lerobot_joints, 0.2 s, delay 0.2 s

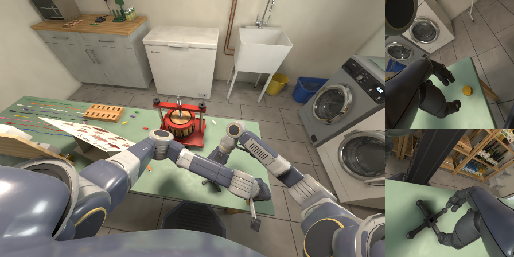R joints 36 43 -82 90 80 -101 -95, 316 -69 854, 0 0 -100, -86 52 0, 51, tips 15 14 124, 24 80 125, 6 80 125, -10 40 66, -21 39 59. L joints -15 51 -91 90 33 -57 33, 226 -229 852, 0 1 -100, -20 98 1, 38, tips 15 -21 124, 23 -73 126, 6 -73 125, -10 -40 66, -21 -39 60. Torso joints 619. Base. Camera 105 9 1470, 58 9 -81, 15 -99 0
{"right_j1.pos": 36.0, "right_j2.pos": 42.9, "right_j3.pos": -82.1, "right_j4.pos": 90.4, "right_j5.pos": 79.6, "right_j6.pos": -100.8, "right_j7.pos": -94.9, "right_grip.pos": 54, "right_thumb_x.pos": 14.6, "right_thumb_y.pos": 13.8, "right_thumb_z.pos": 124.2, "right_index_x.pos": 23.7, "right_index_y.pos": 80.2, "right_index_z.pos": 125.4, "right_middle_x.pos": 6.1, "right_middle_y.pos": 80.2, "right_middle_z.pos": 125.1, "right_ring_x.pos": -9.6, "right_ring_y.pos": 39.8, "right_ring_z.pos": 66.3, "right_little_x.pos": -21.5, "right_little_y.pos": 39.0, "right_little_z.pos": 59.2, "left_j1.pos": -15.0, "left_j2.pos": 51.5, "left_j3.pos": -91.0, "left_j4.pos": 90.1, "left_j5.pos": 32.6, "left_j6.pos": -57.5, "left_j7.pos": 33.2, "left_grip.pos": 39, "left_thumb_x.pos": 15.2, "left_thumb_y.pos": -20.6, "left_thumb_z.pos": 124.4, "left_index_x.pos": 23.4, "left_index_y.pos": -73.0, "left_index_z.pos": 125.6, "left_middle_x.pos": 6.5, "left_middle_y.pos": -73.3, "left_middle_z.pos": 125.3, "left_ring_x.pos": -9.8, "left_ring_y.pos": -40.1, "left_ring_z.pos": 66.4, "left_little_x.pos": -21.4, "left_little_y.pos": -39.1, "left_little_z.pos": 59.7, "t1.pos": 618.9, "forward.pos": 0.0, "left.pos": 0.0, "turn_left.pos": 0.0}

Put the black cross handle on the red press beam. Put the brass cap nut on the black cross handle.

{"right_j1.pos": 36.3, "right_j2.pos": 40.0, "right_j3.pos": -88.6, "right_j4.pos": 85.3, "right_j5.pos": 75.1, "right_j6.pos": -98.4, "right_j7.pos": -106.8, "right_grip.pos": 54, "right_thumb_x.pos": 14.7, "right_thumb_y.pos": 14.3, "right_thumb_z.pos": 124.2, "right_index_x.pos": 23.7, "right_index_y.pos": 80.4, "right_index_z.pos": 125.4, "right_middle_x.pos": 6.1, "right_middle_y.pos": 79.8, "right_middle_z.pos": 125.0, "right_ring_x.pos": -9.6, "right_ring_y.pos": 39.9, "right_ring_z.pos": 66.4, "right_little_x.pos": -21.1, "right_little_y.pos": 39.2, "right_little_z.pos": 58.9, "left_j1.pos": -18.6, "left_j2.pos": 47.3, "left_j3.pos": -91.9, "left_j4.pos": 81.2, "left_j5.pos": 28.9, "left_j6.pos": -49.8, "left_j7.pos": 32.8, "left_grip.pos": 39, "left_thumb_x.pos": 15.3, "left_thumb_y.pos": -20.9, "left_thumb_z.pos": 124.2, "left_index_x.pos": 23.4, "left_index_y.pos": -73.1, "left_index_z.pos": 125.6, "left_middle_x.pos": 6.4, "left_middle_y.pos": -73.2, "left_middle_z.pos": 125.2, "left_ring_x.pos": -9.8, "left_ring_y.pos": -40.1, "left_ring_z.pos": 66.5, "left_little_x.pos": -21.0, "left_little_y.pos": -39.3, "left_little_z.pos": 59.9, "t1.pos": 618.7, "forward.pos": 0.0, "left.pos": -0.1, "turn_left.pos": 0.0}
